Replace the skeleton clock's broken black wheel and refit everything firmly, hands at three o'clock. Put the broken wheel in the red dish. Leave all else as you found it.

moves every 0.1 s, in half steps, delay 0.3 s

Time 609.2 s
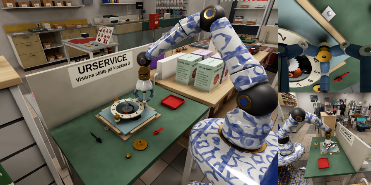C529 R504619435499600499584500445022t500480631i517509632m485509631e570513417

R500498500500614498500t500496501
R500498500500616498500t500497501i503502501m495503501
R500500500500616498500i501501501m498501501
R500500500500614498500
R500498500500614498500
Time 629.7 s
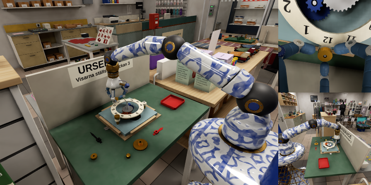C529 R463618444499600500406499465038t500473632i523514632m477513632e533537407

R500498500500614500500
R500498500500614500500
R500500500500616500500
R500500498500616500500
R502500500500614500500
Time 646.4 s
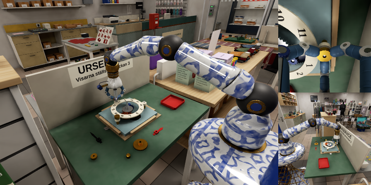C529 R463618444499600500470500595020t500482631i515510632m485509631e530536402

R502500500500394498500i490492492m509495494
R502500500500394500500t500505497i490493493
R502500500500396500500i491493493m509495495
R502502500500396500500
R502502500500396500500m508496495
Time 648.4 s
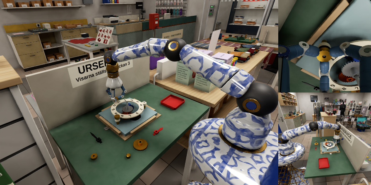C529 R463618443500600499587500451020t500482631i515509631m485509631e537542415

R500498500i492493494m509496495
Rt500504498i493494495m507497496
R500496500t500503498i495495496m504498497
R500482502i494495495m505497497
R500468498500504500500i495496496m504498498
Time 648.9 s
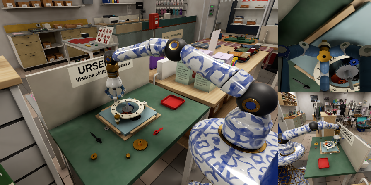C529 R463617443499600500592500461020t500482631i515509632m485509631e538542416

R500466488500524500500t500504498i494495495m505497497e508484499
R500472470500550500500t500505497i493495494m506497496
R499478436500574500500t500506497i491494494m507496496
R499482403500592500500t500507496i490494493m508495495
R498490383498598500500m509495495
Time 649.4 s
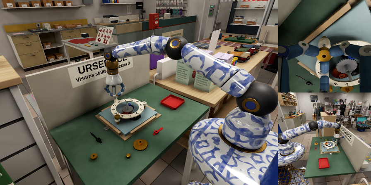C529 R463612442499600500589501454020t500481631i516509632m485509631e539540416

R499500377498596500500
R499504377498592498500
R499508377498590498500
R499512377498590498500
R499514377500588498500
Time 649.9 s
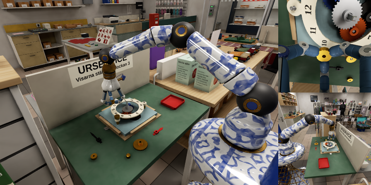C529 R463609421498600500537501407020t500481631i516509632m485508631e540524406

R499516377500588498500
R499520377500588500500
R497524379500588500500
R497528379498588500500
R500536381498592500500
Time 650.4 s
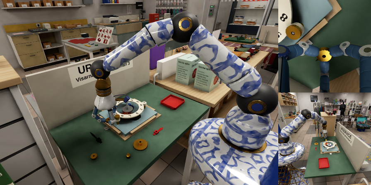C529 R463613384499600500449500414020t500481631i516509632m485508631e536516387

R500540387500594500500
R500548401500590500500
R499552421498582502500
R500546456498558502500
R501534482500534500500
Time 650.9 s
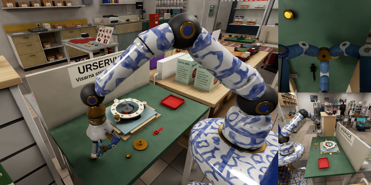C529 R463622352499600500402499481020t500481631i516509632m485508631e530517366

R501524496500516500500
R500518500t500505497i492495494m506496496
R500510502t500504498i493496496m504497498
hold
Rt500506497i492495495m506496496
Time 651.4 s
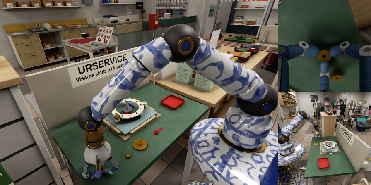C529 R463633340499600500404499528020t500481631i516509632m485508631e526523356

Ri491494494m508496495
Rt500505497i493495495m506496496
R500500500t500502499i497498499m502499499
R500498500t500499500i500501500m499500500
Rt500498500i501501500m499501500
Rt500498500i502501500m498501500
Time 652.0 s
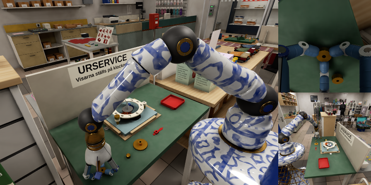C529 R463634341499600500404499528020t500481631i515509631m485508631e525523356

Rt500498500i502501500m498501500
Rt500495500i506503500m495503500
Rt500494501i507504500m493504501
R500496500t500495501m494504501
R500482500t500497501i503502501
R500468500500502500500
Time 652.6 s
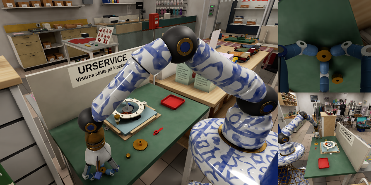C529 R463634341499600500404499528028t500477631i519511632m482510631e525523356

R503468504500518500500
R502474512500538500500i501500500m499501501
R504476528500564500500
R504472544500586500500
R506468560498598500500
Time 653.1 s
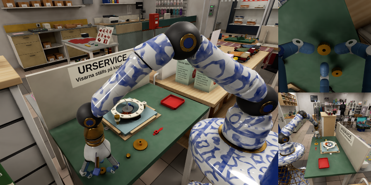C529 R463629341499600500406499533040t500472633i524514633m476514632e527520356

R508470570498604500500
R508472576500606500500
R508472576500606500500
R509474578500606500500
R511476581500606500500
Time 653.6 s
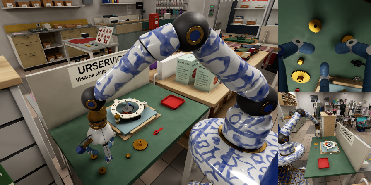C529 R464622354499600499456500590041t500471633i525514633m475514633e532515356

R509478581500606500500
R509480580500606498500
R509482578500604498500
R509486578502606500500
R508488576502606500500
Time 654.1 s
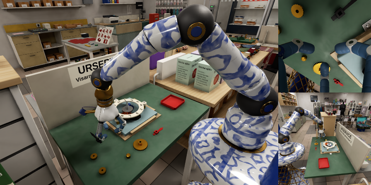C529 R466616373498600499543502590041t500471633i525514633m475514633e534512358

R510492571500604500500
R509500561500600500500
R507508548502592500500
R502514528502568500500
R502520512500544500500
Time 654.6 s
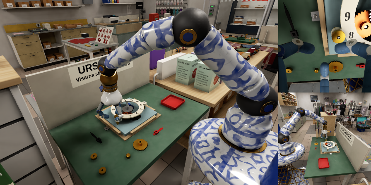C529 R468612393499600499599501513041t500471633i525514633m475514633e532514361

R501524504500522500500e488516489
R500524502e488516488
R500514500e493510491
hold
R502500500
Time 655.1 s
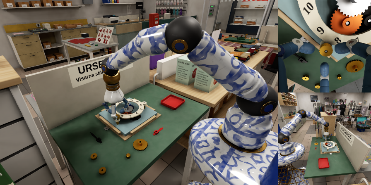C529 R469616402499600499587500450041t500471633i525514633m475514633e529519360

hold
Rt500503500i497499500m503498500
R502504498500504502500t500506500i496498500m505497500
R504508497500508502500i496498500
R504506497500508500500i496498500m505497500
Rt500502500i496498500m505497500
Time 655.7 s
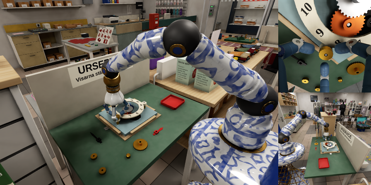C529 R470618402499600499587500450040t500472633i524514633m476514633e528520359

Rt500503500i496497500m505497500
Rt500503500i496497500m505497500
Rt500504500i496497500m505497500
Rt500504500i499500500m500500499
R500500502t500499499i499500499m502499498
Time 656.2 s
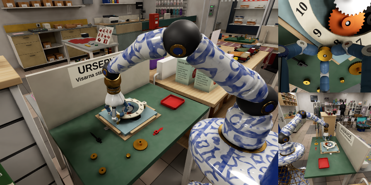C529 R470619402499600499584501446027t500478633i519511633m482510633e528520358

Rt500505496i490495494m510494493
Rt500511492i483490487m518490486
R500500500500496500500t500515490i479488482m523487481
R500500502500476500500m522488482
R500498502500452500500t500513492i481489485m520489484
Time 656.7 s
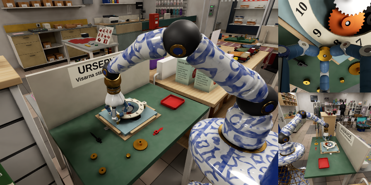C529 R470619402499600499584501446020t500482632i516509632m485508633e528520358

R500500502500424500500t500511493i483490487m519490486
R500500502500402500500t500512492i482489486m520490485
R500500502502392500500t500513491i481488484m522489483
R500500500502390500500t500514491i480487483m522488482
R500500500500390498500
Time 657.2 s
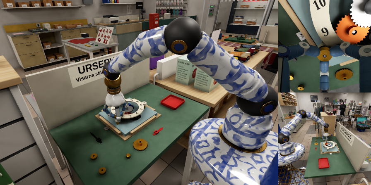C529 R470619402499600499597501477020t500482632i516509632m485508633e528519361

R498502500500392498500
R498502500500392500500
R500502500500390500500
R500502500500390498500
R500502500500390498500
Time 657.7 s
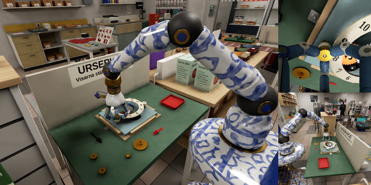C529 R470619402499600500571501570020t500482631i516509632m485508633e531516368

R500502500500392500500
R500502498500392500500
R500502498500392498500
R500502498500390498500
R500502498500390500500
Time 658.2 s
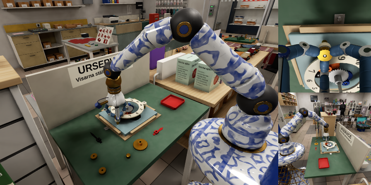C529 R470619402498600500468500595020t500482631i516509632m485508633e534514376

R502502498500390500500
R502502498500390500500
R502502498500392500500
R502502498500392500500
R502502498502390500500i479487482m523489481
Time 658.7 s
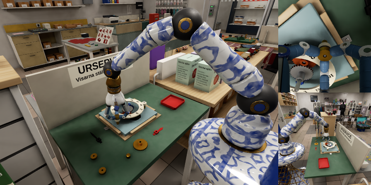C529 R470619402499600500402499522020t500482631i516509632m485508633e537514384

R502502498502390500500
R502504498500392500500
R502504500500392500500
R502504500500390500500
R502502500500390500500
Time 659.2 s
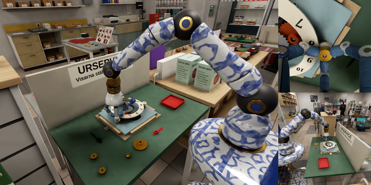C529 R470619402499600500423499436020t500482631i516509632m485508633e539515392

R502502500500392500500
R502502500500392500500
R502502500500390500500
R502504500500390502500
R502504502500390502500
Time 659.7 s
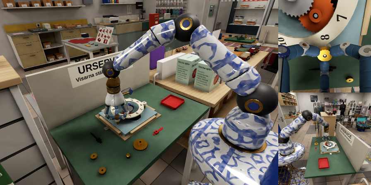C529 R470618402499600500523500403020t500482632i516509632m485508633e541518400

R502502502500390500500
R502502502500398500500
R500502502500438500500
R500502502500478500500
hold
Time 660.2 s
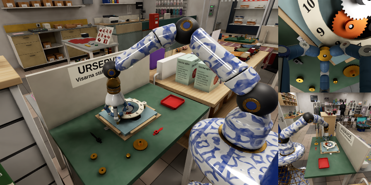C529 R470618402499600501595501469020t500482632i516509632m485509633e543522407

hold
R500502502498506500500t500510494i483490487m518491487
R500502502496512499500t500504498i494496496m507497496
R500502502498516498500t500499500i500500501m499500500
R500502502498518498500t500499500i501501500m499500500
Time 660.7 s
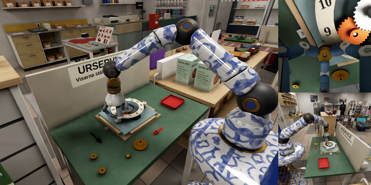C529 R470618402498600501599502487020t500482632i516509632m485509633e544523409

R500502502500532500500t500498500i501501500m498501500
R500502502500552500500t500497500i502502500m498501500
R500500500500580498500t500494500i505503500m494503499
R502500500500602498500t500493500i506504500m492504499
R500498500500612498500m494503500
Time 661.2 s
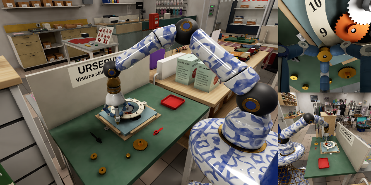C529 R470619402499600499594501466024t500480632i518509633m483510633e544523408

R500498500500614498500m497501500
R500498500500614498500t500500501
R500500500500614498500
R500500500500614498500
R500498500500614500500
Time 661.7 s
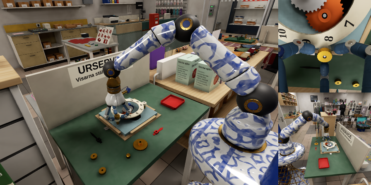C529 R470619402499600499536499407038t500473632i523513633m476513633e542519402

R500498500500612500500
R500498500500612498500
R500500500500614498500
R500500500500614498500
R500498500500614498500
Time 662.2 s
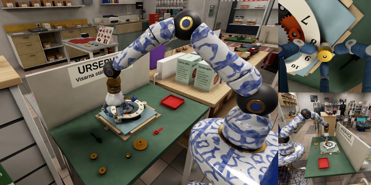C529 R470618402499600499436498423038t500473633i524514633m476513633e540516394

R500498500500614498500
R500498500502612500500
R500500500502612500500
R502500500500614500500
R500500500500614500500
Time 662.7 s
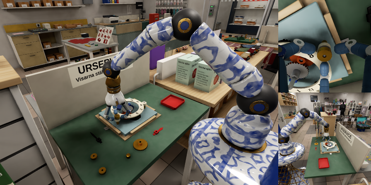C529 R470618402499600498402500519038t500473633i524514633m476513633e537514386

R500498500500612500500
R500498500500614500500
R502500502500614500500
R502500500500612500500
R500498500500614500500
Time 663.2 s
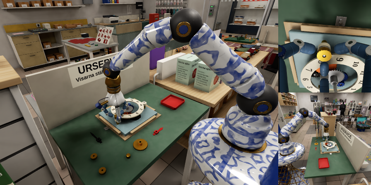C529 R470618402499600499468500595038t500473633i524514633m476513633e534514377

R500498500500614500500
R500498500500612500500
R500500500500612500500
R500500500500614500500
R500498500500614500500
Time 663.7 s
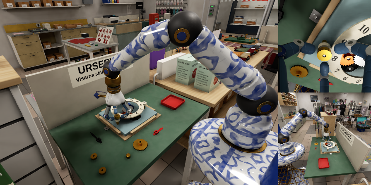C529 R470618402499600499574502567038t500473633i524514633m476513633e532515369

R500498500500614500500
R500500500500606500500
R500500500500566500500
R500500500500524500500
hold
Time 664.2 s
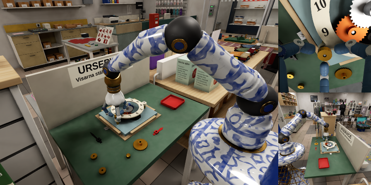C529 R470618402499600499595501468038t500473633i524514633m476513633e529518361

hold
Rt500503500i497499500m503499500
R502502500502504498500t500505500i496497500m505498500
R502504500502508498500t500505500i496497500
Rt500504500i496497500m504498500
R500500500500502500500t500503500i495498500m504497500
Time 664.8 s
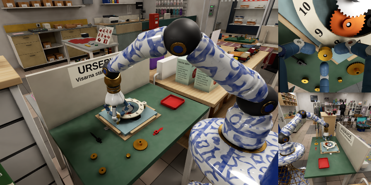C529 R470618402499600499587501450037t500474633i523514633m477513632e528519359

Rt500503500i496498500
R500500500500494500500t500500499i497499499m502499499
R500500500500456500500t500504496i492496495m507496495
R500500500500416500500t500507495i488493492m512494492
R500500500498398500500t500508495i489493492
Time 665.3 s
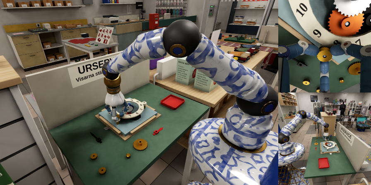C529 R470619402500600500585500447023t500480633i517510633m483510633e527520359

R500500500500394498500t500508496i489492492m512494492
R500500500500394498500t500508495i488492491
R500500500500394500500m513494492
R502500500498394500500t500507496i489493492m512494493
R502500500498394498500m511494493
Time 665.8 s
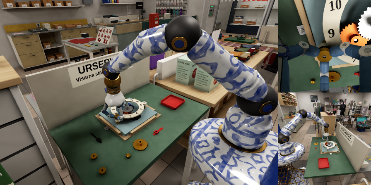C529 R470619402500600499600500505020t500481631i515509632m484508631e529518364

R500500500500396498500t500506497i490494493
R500500500500394500500m509495494
R502502500498394500500i491494494
R502502500498394500500t500505497
R502502500498394500500
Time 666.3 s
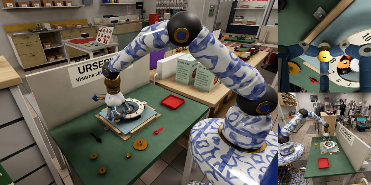C529 R470619402500600500551500586020t500481631i515509632m485508631e532515371

R502502500498394498500m508496495
R500502500500394498500
R502502500500394500500
R502502500498394500500m509496494
R500502500498396498500
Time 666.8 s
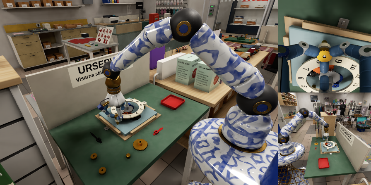C529 R470619402499600500447500585020t500481631i516509632m484508631e535514379

R500502500500396500500
R502502500500394500500t500506497m510495494
R502502500500394500500i490494493
R502502500498394500500
R500500500498394500500
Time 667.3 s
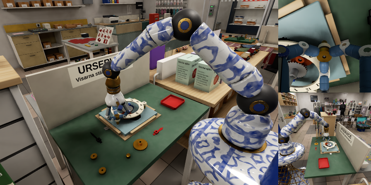C529 R470619402499600500401500513020t500481631i515508631m484508631e537515387

R500502502500394500500
R500502500500394500500
R500502500500394500500
R500502500500394500500
R500502500500394500500
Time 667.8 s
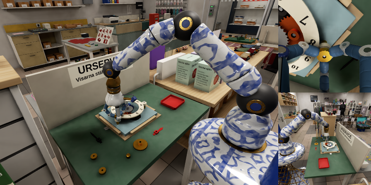C529 R470619402499600499442499418020t500481631i515508631m484508631e540516394

R500502500500394500500
R500502500498396502500
R500502500498396502500
R500502500500394500500
R500502500500394500500
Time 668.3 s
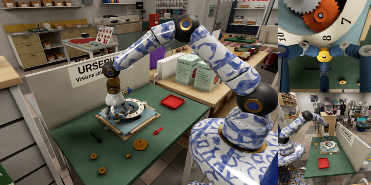C529 R470619402500600500527500404020t500481631i515509631m484508631e542519402

R500502498500400500500
R500502498498438500500
R500502498498476500500
hold
hold
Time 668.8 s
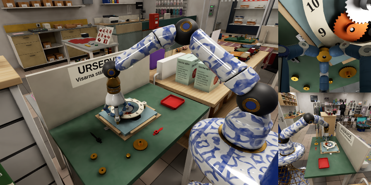C529 R470618402500600500597500477020t500481631i515509631m484508631e544524409

R500502498500508502500t500505498i493495495m508496495
R500502498500514502500t500502500i497498499m503499499
R500502498500530500500t500499500i500501500m499500500
R500502500500548500500t500499500i501501500
R500502500500578500500t500498500m498500500
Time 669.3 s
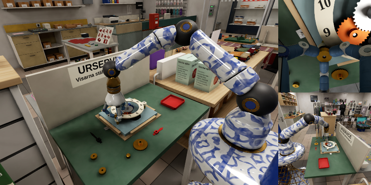C529 R470618402499600499599501486020t500481631i516509631m485508631e544524410

R500500500500604498500t500497500i501502500m498501500
R500498500500614498500t500494500i505504500m494503500
R500498500500614498500m494504500
R500500500500614500500t500496501i505503501m495503501
R498500500500614500500m498502501
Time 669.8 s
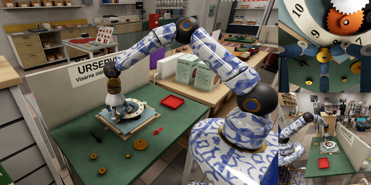C529 R470619402499600500582501443024t500479632i517509632m483509632e543521405

R500498500500616498500
R500498500500616498500
R500500500500614500500
R500498500500614500500
R502498500500616500500
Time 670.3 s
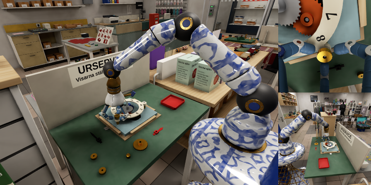C529 R470619402499600499479499402038t500473633i523513632m477513632e541517397

R500500502500616500500
R500500502500614500500
R500498500500614500500
R500498500500614500500
R500498500500614500500
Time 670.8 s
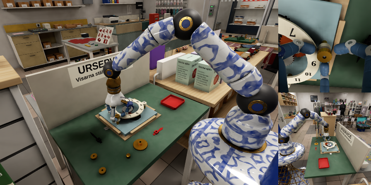C529 R470619402499600500407499462038t500473633i523513633m477513633e538515389

R500500500498614500500
R500500500500616500500
R500500500500614500500
R500498500500614500500
R502498500500614500500
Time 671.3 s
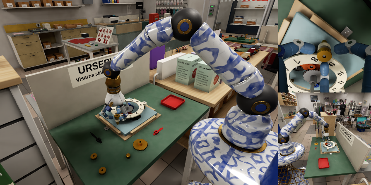C529 R470618402499600500422499563038t500473633i523513633m477513633e536514381

R502498500500616500500
R500498500500614502500
R500498500500614502500
R500500500500614500500
R500500500500614500500
